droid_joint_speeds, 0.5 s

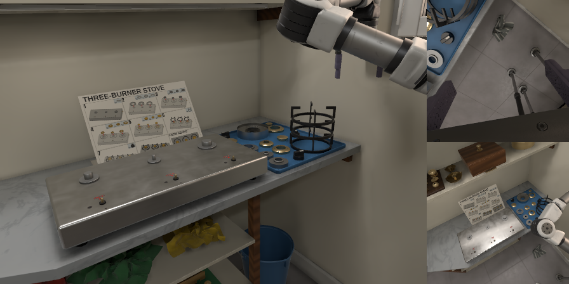R joints -49 112 71 115 62 97 -42, 624 -100 1124, 1 1 -100, -49 -87 -1, 110. Torso joints 663. Base. Camera -77 649 1269, 88 -32 -35, -36 -93 -6

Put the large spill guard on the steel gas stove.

[0.00, 0.00, 0.00, 0.00, 0.00, 0.00, 0.01, 0.00, 0.000, 0.045, 0.045, 0.040]
